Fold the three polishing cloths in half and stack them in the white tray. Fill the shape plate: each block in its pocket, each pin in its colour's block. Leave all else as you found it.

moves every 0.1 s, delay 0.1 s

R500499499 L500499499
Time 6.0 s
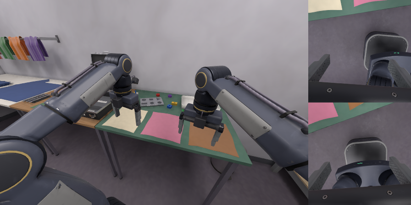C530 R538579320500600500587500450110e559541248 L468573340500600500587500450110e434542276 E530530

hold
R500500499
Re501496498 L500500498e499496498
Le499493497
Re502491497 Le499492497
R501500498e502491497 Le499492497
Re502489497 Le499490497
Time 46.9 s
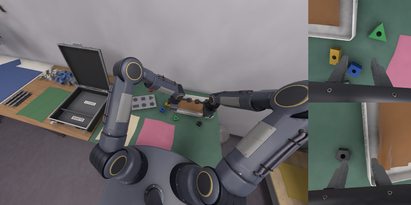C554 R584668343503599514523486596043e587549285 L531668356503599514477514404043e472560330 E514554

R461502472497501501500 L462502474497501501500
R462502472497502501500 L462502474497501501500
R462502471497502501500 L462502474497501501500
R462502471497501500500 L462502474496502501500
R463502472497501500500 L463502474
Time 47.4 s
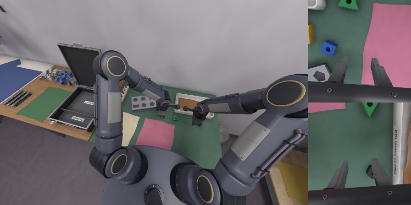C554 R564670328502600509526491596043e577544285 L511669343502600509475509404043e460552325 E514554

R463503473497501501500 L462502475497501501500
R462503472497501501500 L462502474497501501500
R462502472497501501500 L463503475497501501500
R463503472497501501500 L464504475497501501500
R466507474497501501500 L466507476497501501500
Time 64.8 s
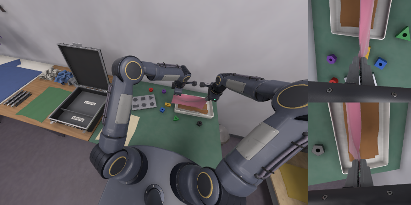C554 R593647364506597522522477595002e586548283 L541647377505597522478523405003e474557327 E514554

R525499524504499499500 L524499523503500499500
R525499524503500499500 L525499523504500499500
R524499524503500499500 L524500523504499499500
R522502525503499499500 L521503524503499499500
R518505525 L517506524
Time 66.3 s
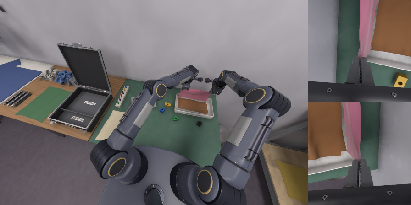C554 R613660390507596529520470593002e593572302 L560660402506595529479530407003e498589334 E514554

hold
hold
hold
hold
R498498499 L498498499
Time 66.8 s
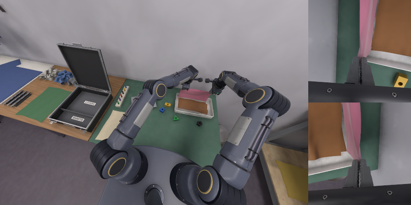C554 R613660390507596529520470593002e593573303 L560660402506595529480530407003e498590334 E514554

L497498498
R498498499
L498499499
hold
hold
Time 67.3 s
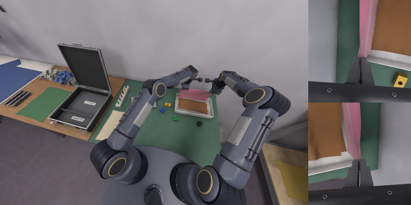C554 R613660390507596529520470593002e593572302 L559660402506595529480530407003e497589334 E514554

hold
hold
hold
hold
hold
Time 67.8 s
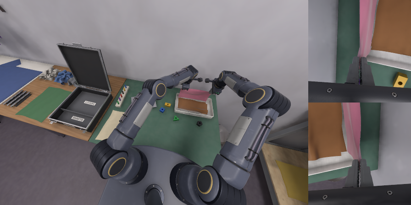C554 R613660390507596529520470593002e593572302 L559660402506595529479530407003e497589334 E514554

hold
R498500497 L498500497
R498501495 L498501495
R498502494 L497502494
R498503492500500501500 L497504492
R497505490 L497506490
R496507489 L497507489
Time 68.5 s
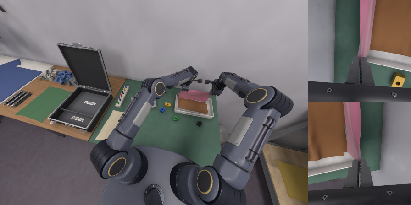C554 R612661388506596529520471593002e594571301 L559662400506595529479530407003e496587334 E514554

R496508488 L496507488
R497509488 L496509487499500500500
R497509488 L496509488
R496510487 L496509488
R496509488 L496510487
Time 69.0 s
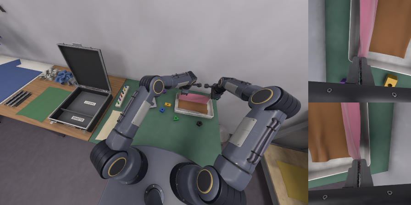C554 R611666383506596529520471593002e595569299 L558666394506596529479529407003e494583334 E514554

R497509488 L497510488
R497510488 L497510488
R497511488 L497510488e497501502
R496510489 L496510488e498501502
R496510489 L496511489
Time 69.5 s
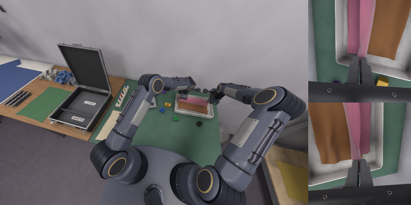C554 R609673376506596529520471593002e596568298 L557672388506596529479529407003e493581334 E514554

R497510488 L496511489
R497510489 L497510489
R497511489 L497510488
R497510489 L496511488
R496510488 L496511489
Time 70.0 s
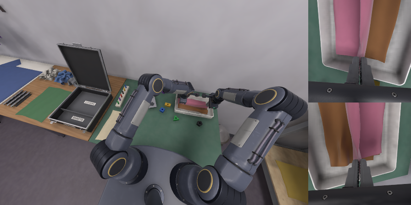C554 R608679371506596529520471593002e596568297 L555679382506596528480529407003e494580333 E514554

R496510488 L497510489
R497510489 L497510489
R497509490 L497509489
R497508491 L497508491
R497506492 L497506493
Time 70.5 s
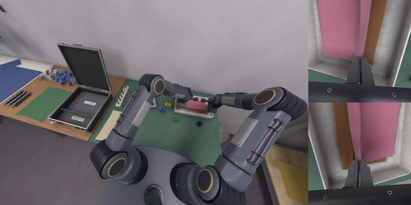C554 R607685365506596529520471593002e596568297 L554685376506596529480529407003e495580332 E514554

R498504495 L498504495
R498503496 L498503495
R499501497
hold
hold
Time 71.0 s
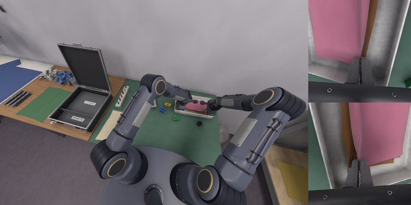C554 R606687362506596529520471593002e596569298 L553687374506596528479529407003e496580331 E514554

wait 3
R499499500500500500515 L499499500500500500516
hold
R499499499 L499499499
hold
hold
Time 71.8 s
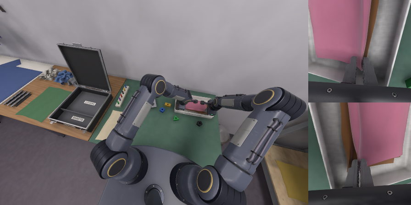C554 R606687363506596529520471593009e596569298 L553687374506596528479529407018e496580331 E514554

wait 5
R499498499 L499499499
R499495498 L499496498501500499500
R498491497 L498491496
R497486495 L498486495
R497482493 L498482494
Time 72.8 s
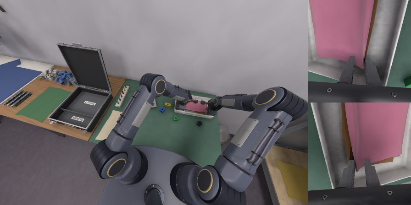C554 R606686362506596529520471593017e596567297 L553685373507595529480530407019e495578331 E514554

R498480494499500500500 L498480494499500500500
R498480496498500500500 L498480495498500501500
R498480497497500500500 L498480496496500501500
R498480497496500501500 L499480497496500501500
R498480497496500501500 L498481497496500501500
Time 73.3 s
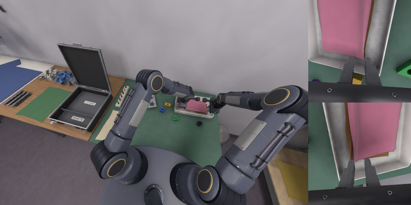C554 R606676360506596526521473594017e595561292 L553675371506596526479527406019e492572329 E514554

R499480497496500501500 L499480497496500500500
R499483498497500500500 L498484498497500500500
R499488499498500500500e495496500 L498489498498500501500
R499494499 L499494499
R499498499499500500500 L500497499499500500500
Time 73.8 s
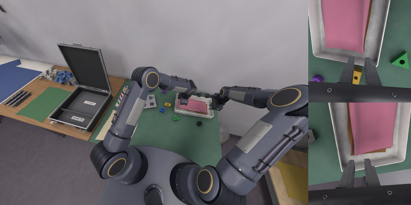C554 R606667359504598520521479596017e594557289 L553667370505598520479521404019e489569330 E514554

R499499499
hold
R498499499500500500525 L498499499500500500525
R494499498 L494499498
R489499496 L488500497
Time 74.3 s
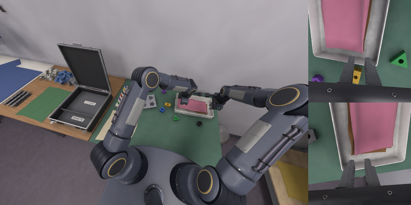C554 R605666359504598519521480596017e594557289 L553666370504598519479520404019e488569330 E514554

R483499495 L482500496
R479500494499501500500 L478500495499500500500
R473500492 L474499493
R468500491499500500500 L469500492499501500500
R464499490498500500500 L464500491498501500500
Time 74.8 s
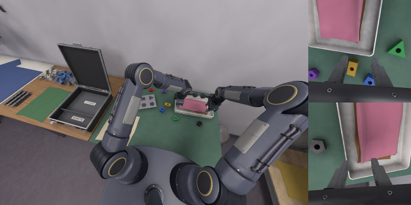C554 R596667356504598518522481596042e589554289 L543667368504598519479519404044e482564330 E514554

R460499489498501501500 L460500490
R456500488498501501500 L456500489498500501500
R454500487 L454500488498501501500
R453501487498501500500 L454501488498501501500
R454501487498501500500 L454501488498501501500
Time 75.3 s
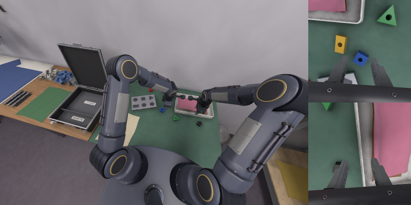C554 R574667350503599515523484596042e578549291 L522667363504599515477516404044e467556328 E514554

R452500486498501501500 L453501488498501501500
R454500486498501501500 L454500488498501501500
R454501486498500501500 L454500488498500501500e466493493
R453501487498500501500 L454500488498500500500e466494492
R453500487498501501500 L454501488498501500500
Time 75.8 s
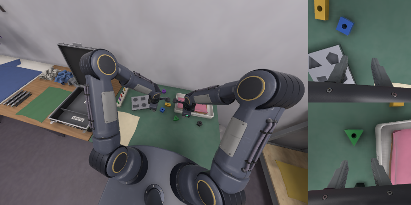C554 R549668344503599512524488596042e564546293 L497668357503599512476512404044e451550324 E514554

R454500487498501500500 L454501487497501501500
R454500486498501501500 L453501487
R454500487498501501500 L454500488498501501500
R454500487498501501500 L455500488498501501500
R454501487498500501500 L455500488498500501500
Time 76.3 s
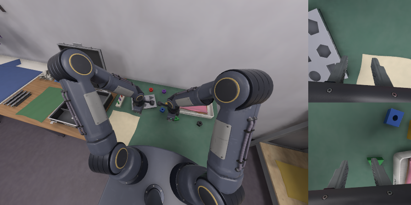C554 R524668337502600508526492596042e548546294 L472669351502600508474508404044e435547316 E514554

R454501486498500501500 L455500488498500501500
R455500486498501501500 L455500488498501501500
R454500486498501501500 L455501488498501501500
R455500487498500501500 L455500488498501501500
R455500487498500501500 L455500488498501501500
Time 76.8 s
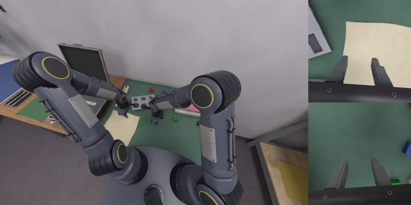C554 R499669331501600504528496596042e533548294 L447669345501600504473505404044e423545307 E514554

R455501487498501501500 L455500488498501501500
R454503487 L455503488
R457506488499501500500e469514496 L458506489498500501500
R462513489e469518499 L462513491
R468520493499500501500e472521502 L468520493
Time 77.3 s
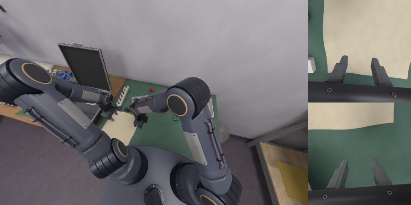C554 R475670324501600501529499596042e518554293 L423671339501600501472501404044e414545299 E514554

R473523495e475522503 L473523495
R478522496e479521503 L478521496
R481519496 L482518496
R484516497 L484516496
R488512497 L488512497
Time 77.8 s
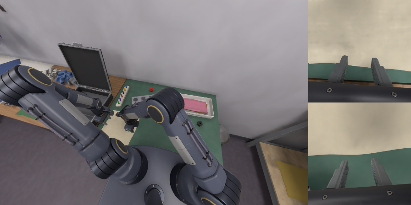C554 R461682322500600500529500596042e505565294 L409682337500600500472500404044e407552303 E514554

R492509497 L492508498
R496504498 L496504498
R499501499
hold
hold
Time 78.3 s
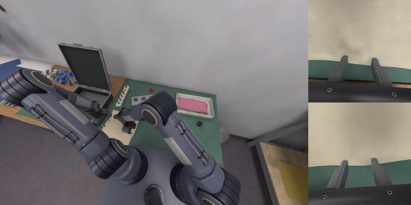C554 R456686321500600500529500596042e502569294 L405686336500600500472500404044e404556305 E514554

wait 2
R502500499 L502499500
L503499500
R502499500 L502499499
hold
R501499499
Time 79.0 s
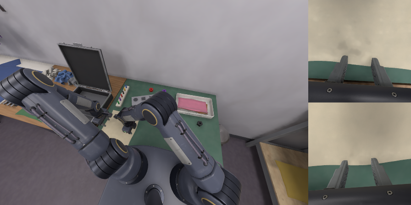C554 R457686321500600500529500596042e502569294 L405686337500600500472500404044e405556305 E514554

hold
R501502499 L500502499
R501506499 L500505500
R501508499 L500508500
R501508499 L500508500
R501508499 L499507500
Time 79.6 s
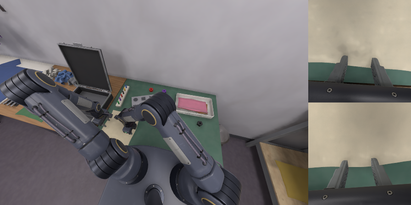C554 R457689321500600500529500596042e501570295 L405689337500600500472500404044e404557307 E514554

R501508499500499500500 L499507500
R500504499 L500504499
R500501499
hold
hold
hold
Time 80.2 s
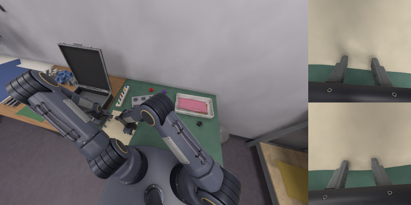C554 R457692321500600500528500596042e500573296 L405692337500600500472500404044e403560309 E514554

R501500499 L501500499
R501501499 L501501499
R501503499 L501502499
R500503499 L500502499
R500502499 L500502499
R500503499
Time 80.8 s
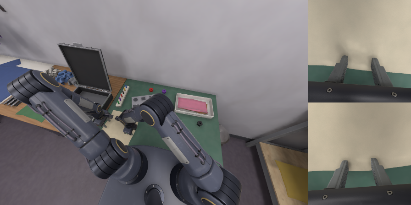C554 R457693322500600500528500596042e500573296 L404692337500600500472500404044e403560309 E514554

hold
R501502499
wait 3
R500502499501500500490 L501502499500501500490
R500502499501500500490 L501501499500501500490
R500502499500500500490 L500501499500500500490
L501501499500500500490
